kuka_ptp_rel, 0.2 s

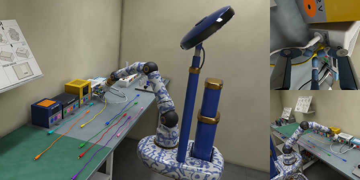R joints 36 34 15 86 -12 19 36, 684 -279 843, 63 -23 -74, 40 -72 57, 14, tips 0 -16 132, 13 7 132, -13 8 133. Torso joints 331. Base. Camera -179 1466 1573, 29 -90 -33, -94 -33 8

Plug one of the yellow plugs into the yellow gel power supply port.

PTP_REL {A1 0.47, A2 -0.49, A3 0.22, A4 0.95, A5 0.16, A6 -0.43, A7 -0.28}
GRIP(19.8)
SET_thumb({thumb_x 0.0, thumb_y -1.8, thumb_z 0.1})
SET_index({index_x 1.8, index_y 2.0, index_z -0.2})
SET_middle({middle_x -1.9, middle_y 1.1, middle_z 0.0})
